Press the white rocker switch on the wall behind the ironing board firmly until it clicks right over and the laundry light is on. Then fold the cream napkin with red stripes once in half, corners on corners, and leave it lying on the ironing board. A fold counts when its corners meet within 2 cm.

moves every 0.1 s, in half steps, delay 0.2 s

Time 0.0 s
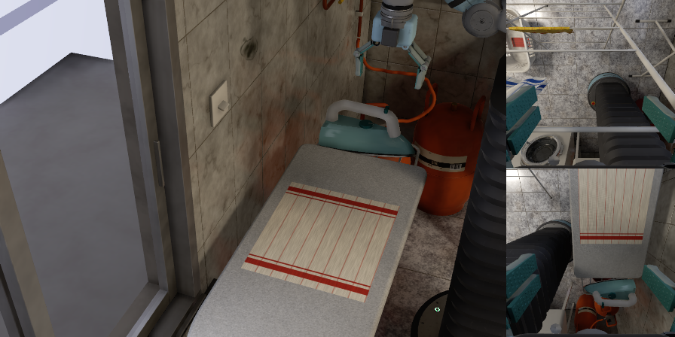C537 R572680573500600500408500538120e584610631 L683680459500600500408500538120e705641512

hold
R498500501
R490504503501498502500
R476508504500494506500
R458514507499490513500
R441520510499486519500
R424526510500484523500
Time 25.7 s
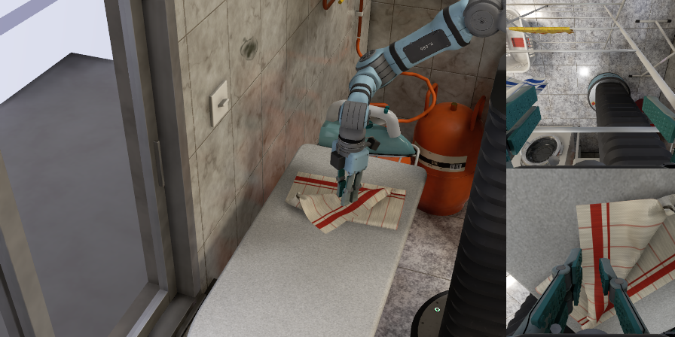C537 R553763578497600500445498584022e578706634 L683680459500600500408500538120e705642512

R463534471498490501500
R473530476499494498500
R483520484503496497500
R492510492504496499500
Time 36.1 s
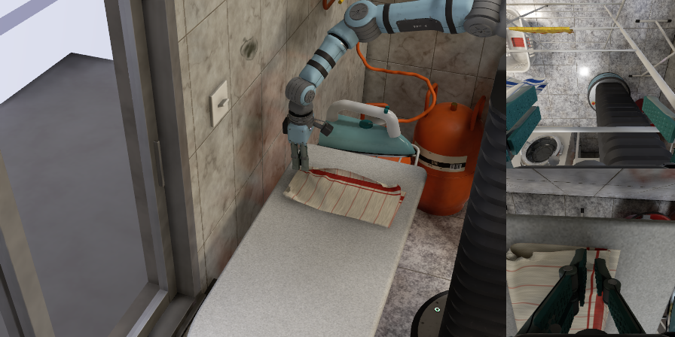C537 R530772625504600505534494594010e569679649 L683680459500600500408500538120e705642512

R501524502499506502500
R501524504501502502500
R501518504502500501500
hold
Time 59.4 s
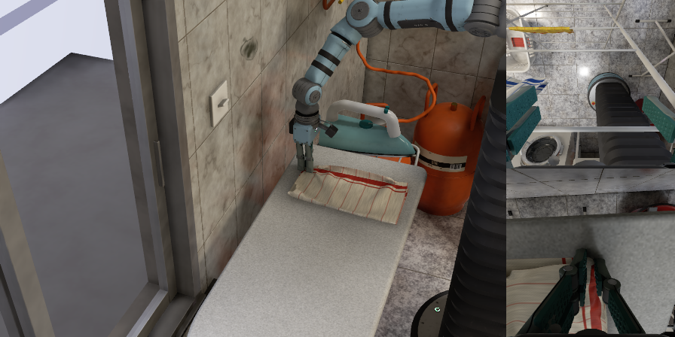C537 R535779632503600499543500590007e571678652 L683680459500600500408500538120e705642512

R500502500
hold
hold
hold
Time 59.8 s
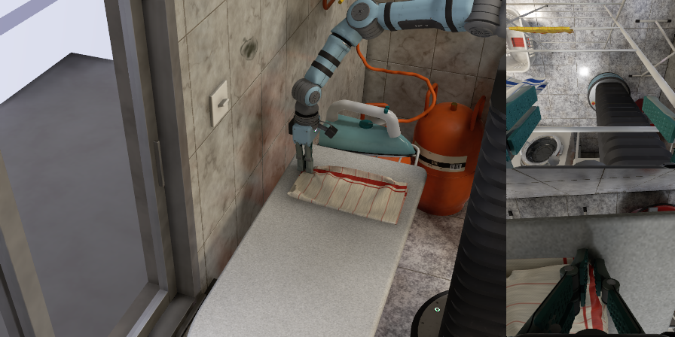C537 R534779632502600499543500590008e571679652 L683680459500600500408500538120e705642512

hold
R499496498505500495500
R499486498509502489507
R501472496515502488500
R505460488519500487540
R518454474516498483540
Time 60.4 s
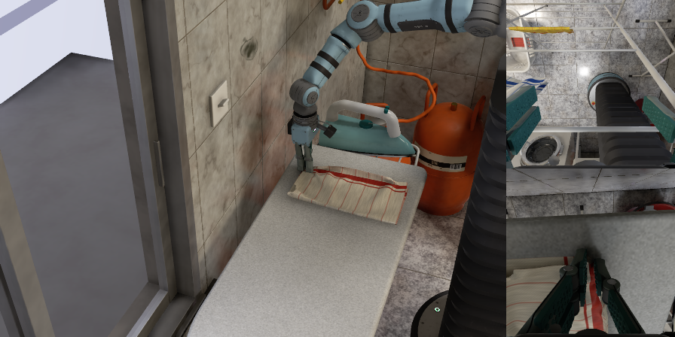C537 R534778632506600502543496590010e571681651 L683680459500600500408500538120e705642512

R535454460511498480540
R549456445509498481540
R560458432506496484540
R566460428503494487540
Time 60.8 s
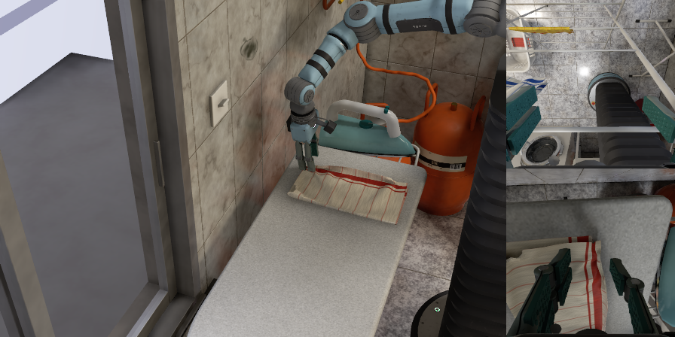C537 R538768626518598513541480589060e569679648 L683680459500600500408500538120e705642512

R569460427501494489527
R569460427498494494500
R569458427495492497500
R568460430492494502500
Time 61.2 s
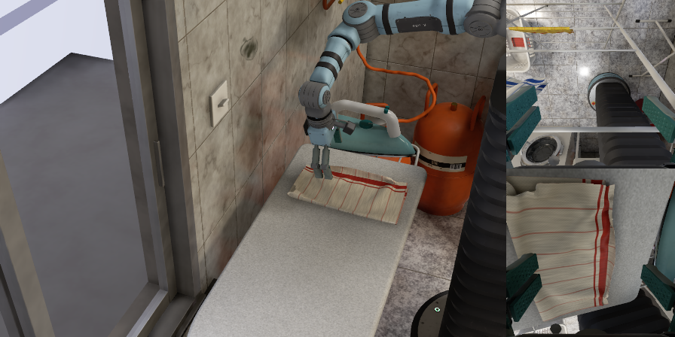C537 R551760611525595518536474590120e568679645 L683680459500600500408500538120e705642512

R563464435491498505500
R551474451492502510500
R535482468493504512500
R518492483496504507500
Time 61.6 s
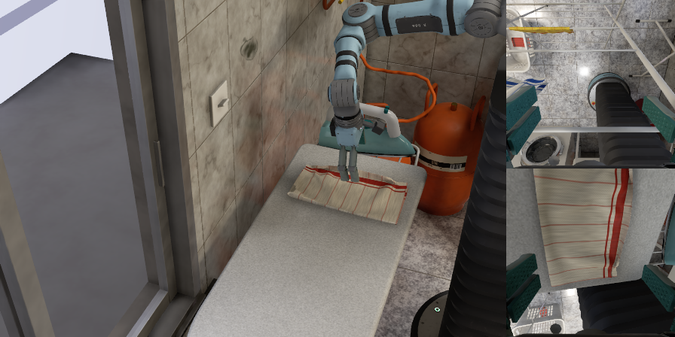C537 R565751597521597516533478592120e567679644 L683680459500600500408500538120e705642512

hold
hold
hold
hold
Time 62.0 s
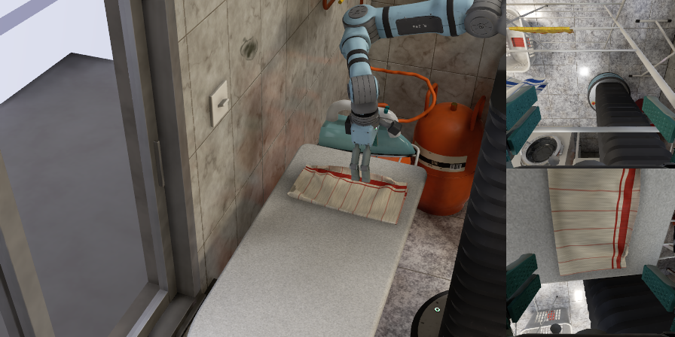C537 R569749592514598513537483591120e567680644 L683680459500600500408500538120e705642512

hold
hold
hold
hold
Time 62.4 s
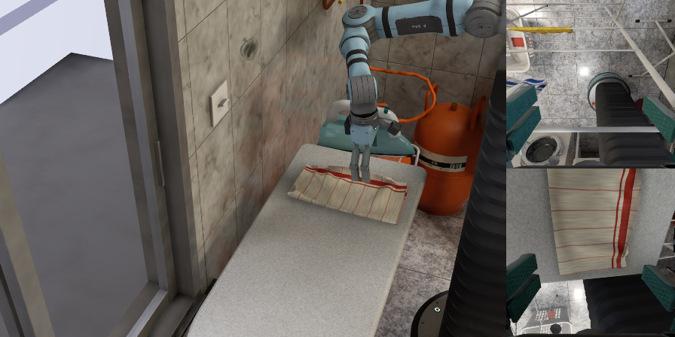C537 R569749592515598513536483592120e567680644 L683680459500600500408500538120e705642512

hold
hold
hold
hold
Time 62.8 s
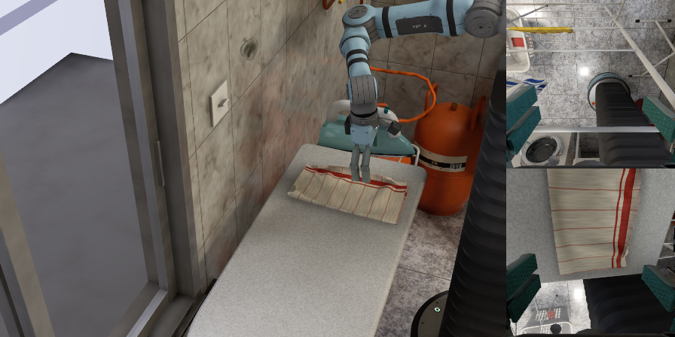C537 R569749592515598513536483592120e567680644 L683680459500600500408500538120e705642512

hold
hold
hold
hold
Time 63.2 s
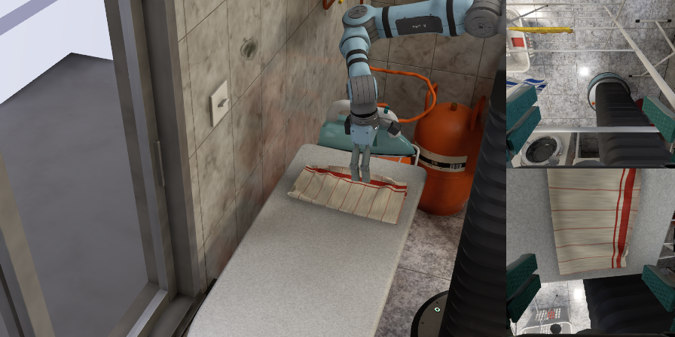C537 R569749592515598513536483592120e567680644 L683680459500600500408500538120e705642512

done
